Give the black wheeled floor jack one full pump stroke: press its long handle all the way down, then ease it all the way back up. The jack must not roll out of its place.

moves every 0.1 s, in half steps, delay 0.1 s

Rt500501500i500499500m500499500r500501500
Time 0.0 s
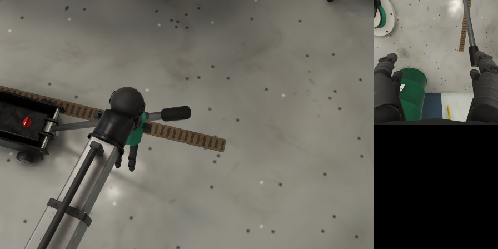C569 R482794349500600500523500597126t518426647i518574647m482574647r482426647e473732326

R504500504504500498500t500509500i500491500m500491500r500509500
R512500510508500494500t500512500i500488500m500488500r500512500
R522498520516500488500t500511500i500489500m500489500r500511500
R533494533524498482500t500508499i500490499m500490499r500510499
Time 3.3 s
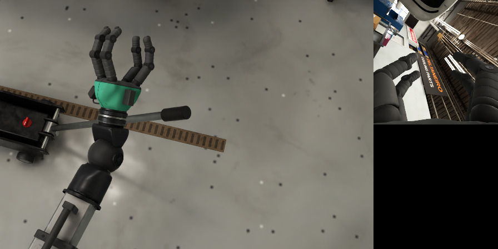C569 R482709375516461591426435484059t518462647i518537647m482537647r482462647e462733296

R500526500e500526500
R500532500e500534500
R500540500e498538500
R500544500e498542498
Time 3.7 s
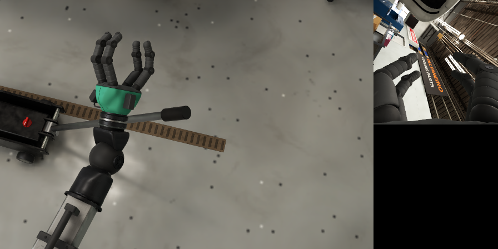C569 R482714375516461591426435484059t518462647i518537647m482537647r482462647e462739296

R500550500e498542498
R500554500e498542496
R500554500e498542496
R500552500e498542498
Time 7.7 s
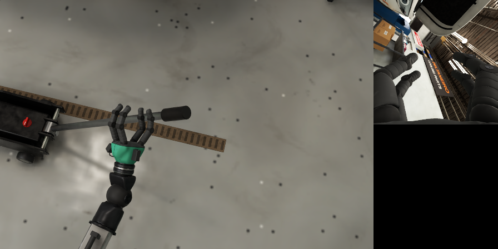C569 R482808375516461591426435484059t518462647i518537647m482537647r482462647e462832296

hold
R500502500
R500510500e500510500
R500518500e500518502
R500526500e500526502
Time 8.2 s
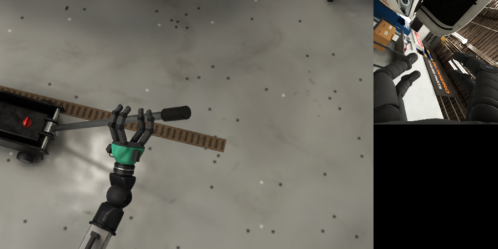C569 R482810375516461591426435484059t518462647i518537647m482537647r482462647e462834296

R500532500e500532500
R500540500e500538500
R500546500e500542500
R500552500e498542498
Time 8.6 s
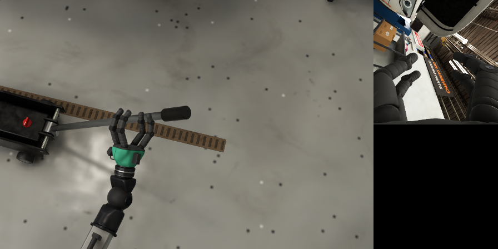C569 R482819375516461591426435485059t518462647i518537647m482537647r482462647e462843296

R500554500e498542498
R500552500e500542498
R500550500e500542500
R500548500e500542500
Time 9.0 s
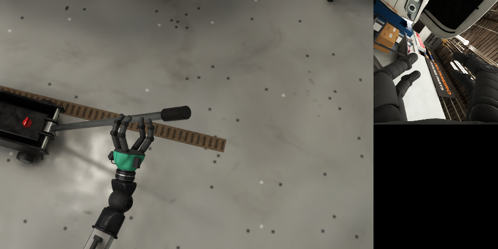C569 R482828375516462591426434485059t518462647i518537647m482537647r482462647e462850296

R500550500e500542500
R500550502e500542500
R500548500e500542500
R500548500e500542500
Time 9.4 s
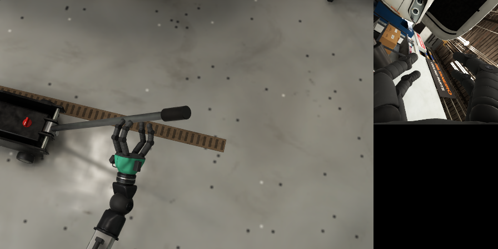C569 R482838375516462591426434486059t518462647i518537647m482537647r482462647e462860296

R500548500e500542500
R500550500e500542500
R500550500e498542500
R500550500e500542500
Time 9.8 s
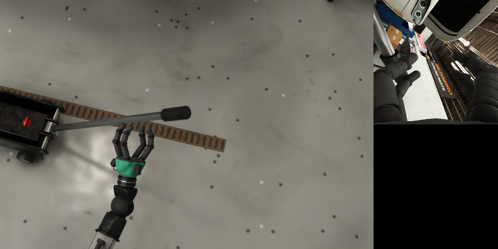C569 R482848375516462591426434486059t518462647i518537647m482537647r482462647e462870296

R500550500e500542500
R500550500e500542500
R500550500e500542500
R500548500e500542500
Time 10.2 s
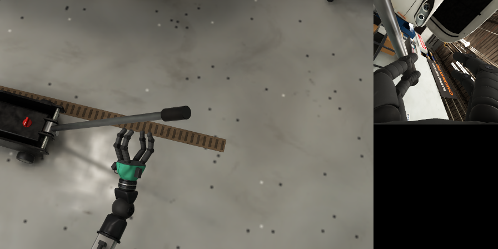C569 R482858375516463591426434486059t518462647i518537647m482537647r482462647e462880296

R500548500e500542500
R500548500e500542500
R500548500e500542500
R500548500e500542500
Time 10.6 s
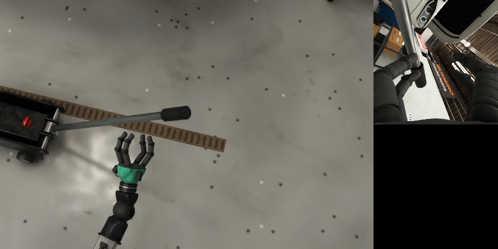C569 R482868375516462591426434486059t518462647i518537647m482537647r482462647e462890296

R500548500e500542500
R500550500e500542500
R500548500e500542500
R500548500e500542500
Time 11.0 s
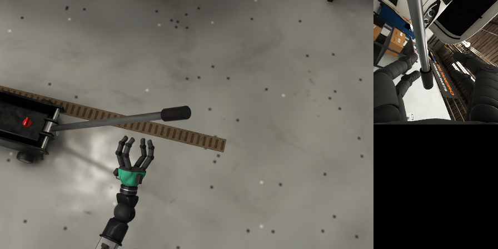C569 R482878375516462591426434486059t518462647i518537647m482537647r482462647e462900296

R500546500e500542500
R500542500e500542502
R500534500e500540504
R500524500e500528502
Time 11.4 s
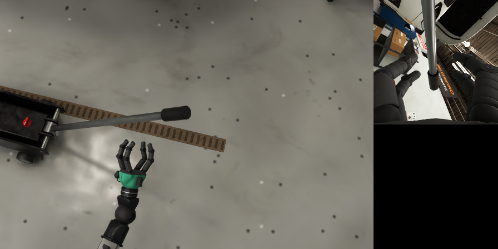C569 R482888375516461591426435485059t518462647i518537647m482537647r482462647e462910296

R500514500e500516502
R500506500
hold
hold
hold
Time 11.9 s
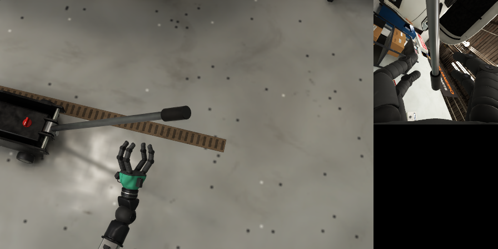C569 R482890375516461591426435484059t518462647i518537647m482537647r482462647e462914296

R502498510502500500500
R506494522504498500500
R511490538506496498500
R515484550510494498500
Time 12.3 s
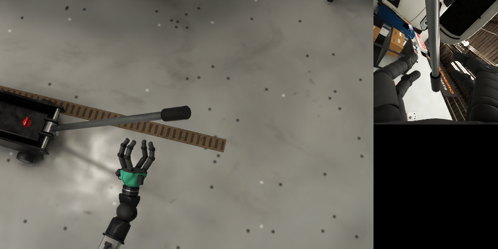C569 R483889380514459590426435482059t518462647i518537647m482537647r482462647e464914301

R519476562514490498500
R521470570518488498500
R517466570520486498500
R511466562520486496500t500504500i500496500m500496500r500504500
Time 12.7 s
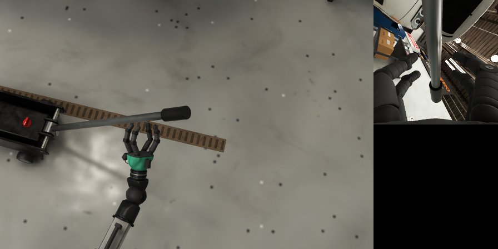C569 R487883392507449586427439470059t518462647i518537647m482537647r482462647e471914314

R511472552518488496500t500512500i500488500m500488500r500512500
R511476542514488498500t500512500i500488500m500488500r500512500
R507478534512488498500t500512500i500488500m500488500r500512500
R505480528512490498500t500513500i500488500m500488500r500512500
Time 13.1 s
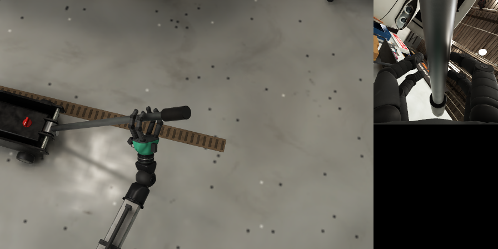C569 R488877403498439579429445456038t518473647i518527647m482527647r482472647e479914330

R502484520512492498500t500512500i500488500m500488500r500512500
R500488512508494500500t500504498i500494498m500494498r500506498
R500494506504496500500t500513494i500480492m500480492r500520492
Rt500502499i500497499m500497499r500503499
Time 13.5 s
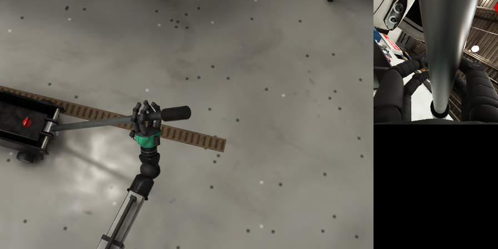C569 R489874407493434575431449448015t518485646i518516646m482516646r482484646e483914338

Rt500511497i500486495m500486495r500514495
Rt500516493i500479489m500478489r500521489
Rt500499501i500500501m500500501r500500501
R504504502498502500500t500493503i500508504m500508504r500493504
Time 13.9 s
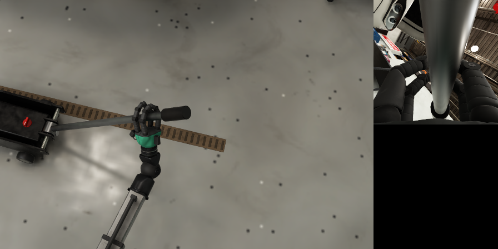C569 R489873407492434574432449448000t518494643i518505642m482505642r482494642e483914338

R510510502494506502500t500493503i500509504m500509504r500492504
R516518500490512504500
R522524498486516506500i500503501m500502501r500498501
R528534497480518510500
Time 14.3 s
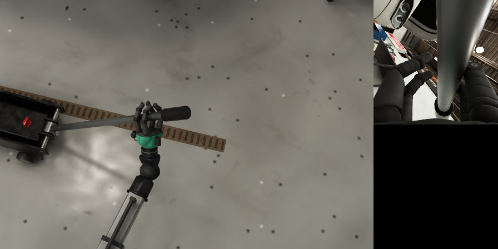C569 R491876407498438578429445455010t518487646i518513646m482517647r482487646e482914337

R538542497476520512500
R540548497474520512500i500497500m500489497
R544552499474520514500i500495499m500486497
R544556499474520516500i500493499m500483496
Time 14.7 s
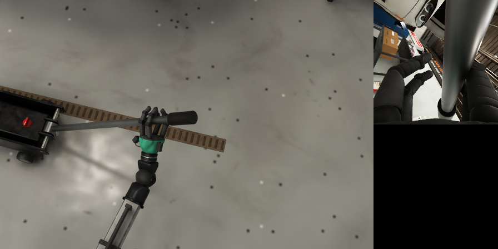C569 R498885406515453587430433476016t518487646i518519648m482524648r482487647e479915330

R546558499472518517500i500492498m500482495
R546562501472518517500i500491498m500480495
R546564499472518519500i500491498m500481495
R544566499472516519500i500491499m500483496
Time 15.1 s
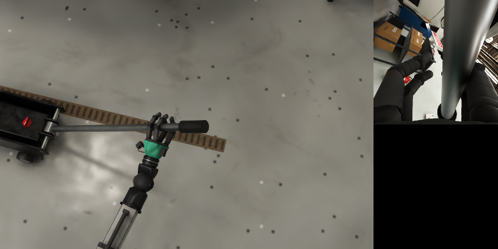C569 R507899404532475591438422500014t518487646i518516647m482516647r482487647e477915326

R544568499472514519500m500485496
R542568499472512519500i500492499
R542570497472510519500
R540572497472510521500m500491498
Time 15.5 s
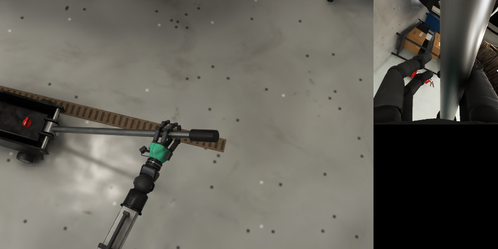C569 R515916402543502590452416525011t518487646i518513647m482509645r482487647e478915324

R538572497472510521500i500493498m500493498
R536570497472508521500m500494499
R532570497472508521500m500495499
R528570497472506523500i500495499m500496499
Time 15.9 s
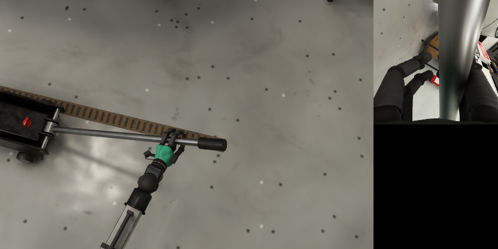C569 R521931400546528584468416545009t518487646i518511646m482509645r482487647e482915326

R524570494472506523500i500496499m500496499
R522568492472504523500m500497500
R518564492474502522500i500497499m500497500
R516558492476502522500
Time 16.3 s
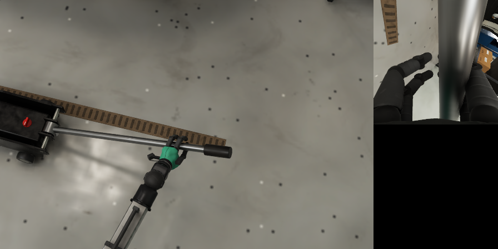C569 R524945398542550576483422561009t518487646i518512646m482511646r482487647e486915329

R512554492476502520500m500496499
R510542494480502516500i500497499
R508532496486502512500i500497500
R506526496490500510500
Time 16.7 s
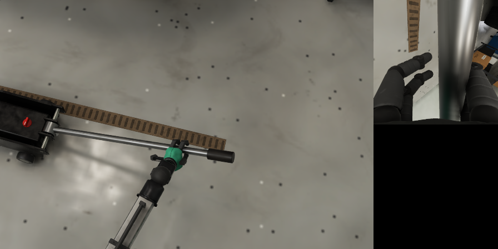C569 R525955396536566566494431572010t518487646i518512646m482514647r482487647e491914333

R506524496490500510500i500497500
R506520498492500508500
R504518498492500508500m500493499
R504516496494500508500
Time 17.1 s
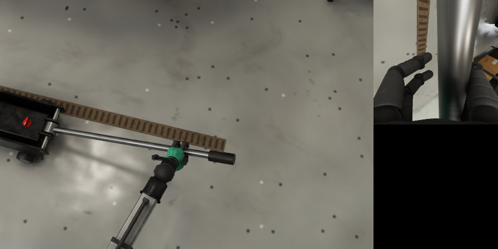C569 R525959395531574560499437578011t518487646i518513647m482514647r482487647e494915336

R504514496494500506500i500497499
R504508496498500504500
Rm500493498
hold
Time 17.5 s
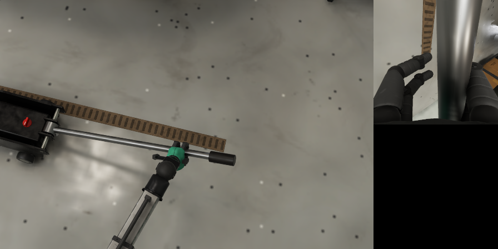C569 R525962395529577556502441580010t518487646i518512646m482514647r482487647e496915338

hold
R504496496506498498500i500499500
R504488496510498494500
R500478498516498490500
R496470500520498486500
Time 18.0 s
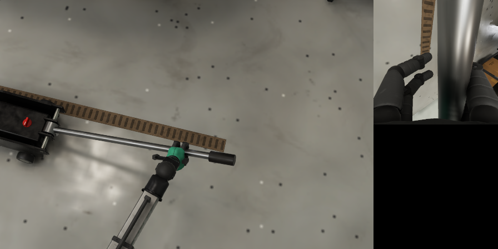C569 R525961395530576558500439579011t518487646i518513647m482513646r482487647e495915337

R492458502524498482500
R488448504530496477500
R482440506532496475500
R478432506534496473500
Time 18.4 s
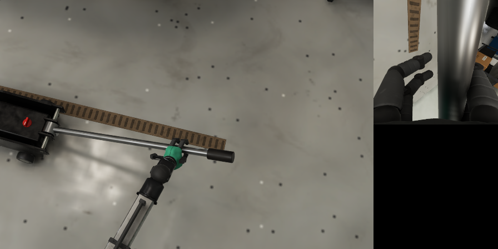C569 R525953397537564567491430571012t518487646i518514647m482514647r482487647e490915334

R474428508533494471500i500496499
R472424509533494471500
R472420509533492471500
R470418507533492471500
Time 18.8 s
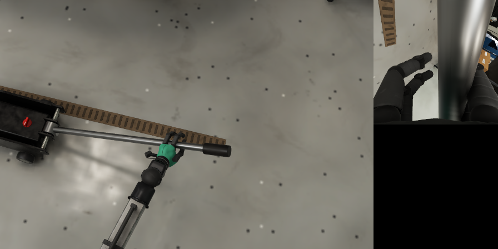C569 R520941401544543579477421556012t518487646i518514647m482513647r482487647e483915330

R466418505535490471500i500495499
R464418505535488471500
R462416507533488471500
R458416507534486473500m500495499
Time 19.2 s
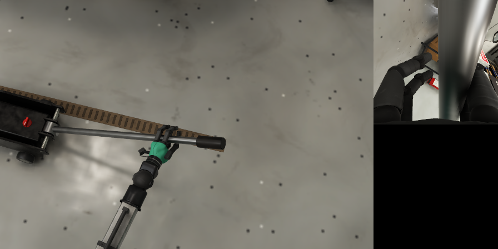C569 R513927404544520588460417539012t518487646i518514647m482512646r482487647e476915328

R456418507534486473500
R454420509532484475500i500494499
R448424513532484477500m500496499
R448428513530482477500
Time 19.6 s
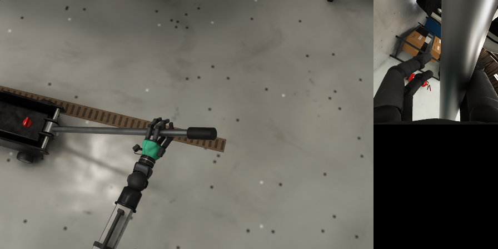C569 R504911406538495593444419518012t518487646i518515647m482512646r482487647e472915326

R452432513530482477500
R456436511528480477500i500494499m500497500
R462444509524482480500i500494499
R470454507522484484500
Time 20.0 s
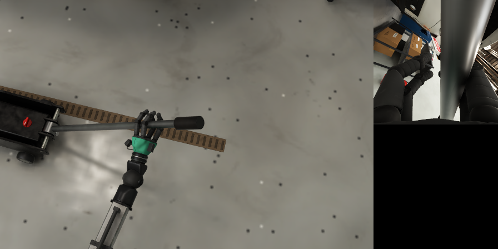C569 R491897409522471593431428494011t518487646i518514647m482513647r482487647e468914329

R476462504520486488500i500494499m500496499
R480468502516488490500
R482470502514490490500
R484472502514490492500
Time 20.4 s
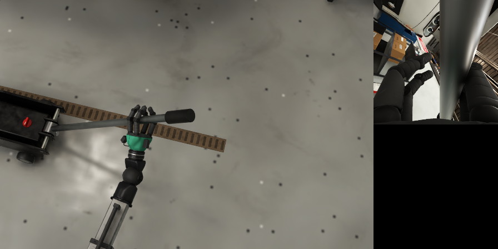C569 R485890411512460591427434481010t518487646i518512647m482514647r482487647e468915332

R488476500514490494500i500496499m500495498
R492480500512490496500
R494484500i500500499
Ri500504500m500502500
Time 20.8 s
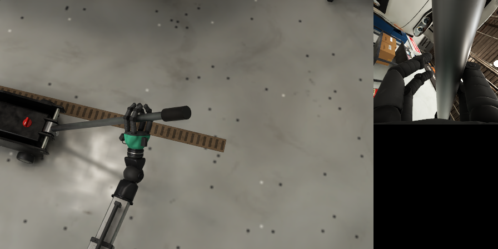C569 R482886411505453588427438472006t518487646i518508646m482510646r482487647e469915333

Ri500505501m500503501
Rm500504501
Rt500496500i500506501m500507501r500495500
R498502494498502500500t500487500i500513500m500514500r500487500
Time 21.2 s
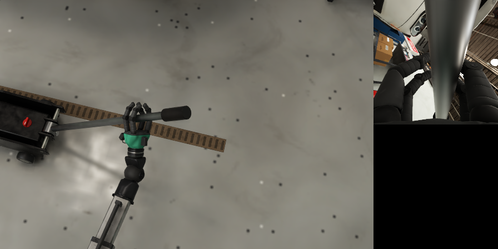C569 R482885411505452588427439471010t518487646i518512646m482512646r482487647e470915334

R496506486496502500500t500480500i500521500m500521500r500479500
R494508480494502500500t500475500i500526500m500526500r500474500
R494510474494504500500t500474500i500528500m500528500r500473500
R487512460492506502500t500474500i500528500m500528500r500472500
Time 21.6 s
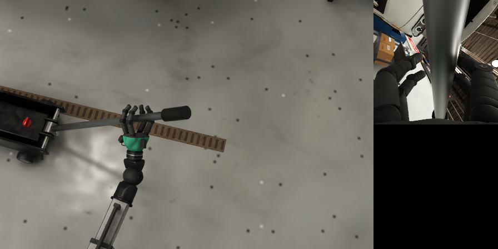C569 R481887408506455589426438474057t518463647i518535647m482536647r482464647e467915329

R483516444490506502500t500475500i500528500m500528500r500472500
R483522426488508502500t500478500i500525499m500525499r500474499
R482530412484510502500t500487500i500517499
R480530406484510502500t500493500r500492499
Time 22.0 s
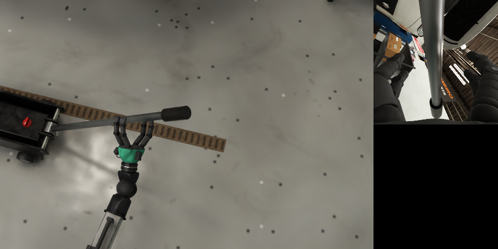C569 R478890396511460591426436481115t518434647i518566647m482566647r482434647e462915317

R478526406486508502500t500495499
R478520416490508502500t500497499
R483516430492506502500
R487510450494502502500
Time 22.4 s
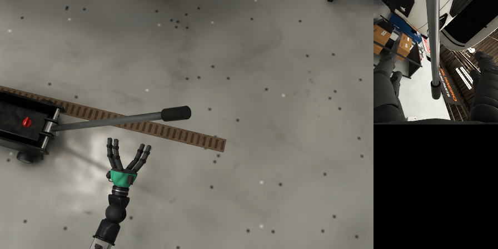C569 R474896376518470594426433493126t518426646i518574646m482574646r482426646e454915295

R489506466496502500500
R496504484
hold
hold
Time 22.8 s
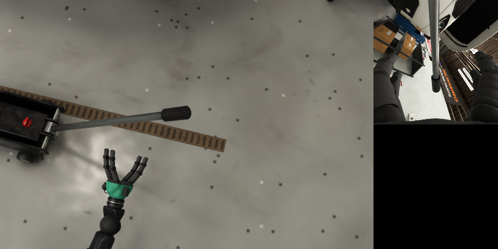C569 R472898368520473594426433496126t518426646i518574646m482574646r482426646e451915287

hold
hold
hold
hold
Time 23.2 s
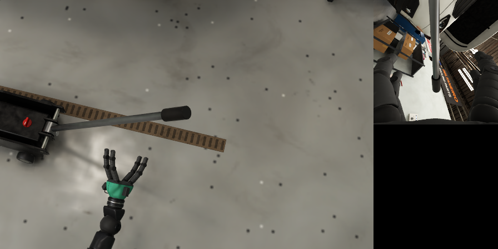C569 R472898368520473594426433496126t518426646i518574646m482574646r482426646e451915287

hold
hold
hold
hold
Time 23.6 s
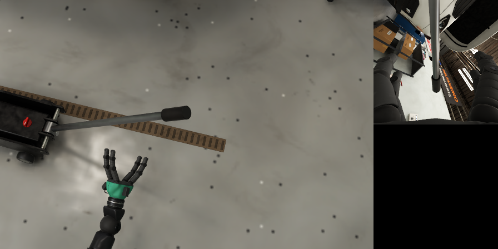C569 R472898368520473594426433496126t518426646i518574646m482574646r482426646e451915287

done
